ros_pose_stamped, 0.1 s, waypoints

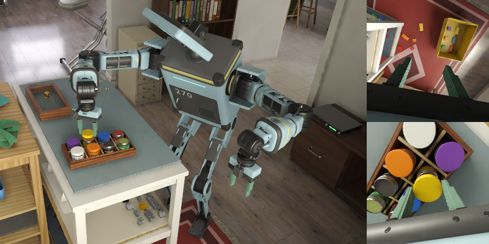R 587 -258 104, 0 1 -100, 31 -95 0, 52. L 549 435 117, 0 0 -100, 32 95 -1, 62. Base. Camera 1647 701 1072, -76 -37 -53, -48 87 9
right_pose: {position: {x: 0.5869, y: -0.2577, z: 0.1037}, orientation: {x: -0.988, y: -0.157, z: -0.003, w: 0.003}}
right_gripper: {position: 0.0521}
left_pose: {position: {x: 0.5493, y: 0.4347, z: 0.1169}, orientation: {x: -0.160, y: -0.987, z: 0.003, w: 0.002}}
left_gripper: {position: 0.0623}
base: {forward: 0.0000, left: 0.0000, turn_left: 0.000}

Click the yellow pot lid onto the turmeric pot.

right_pose: {position: {x: 0.5858, y: -0.2567, z: 0.0973}, orientation: {x: -0.988, y: -0.157, z: -0.004, w: 0.005}}
right_gripper: {position: 0.0421}
left_pose: {position: {x: 0.5493, y: 0.4346, z: 0.1169}, orientation: {x: -0.162, y: -0.987, z: 0.003, w: 0.000}}
base: {forward: -0.0001, left: -0.0002, turn_left: 0.000}
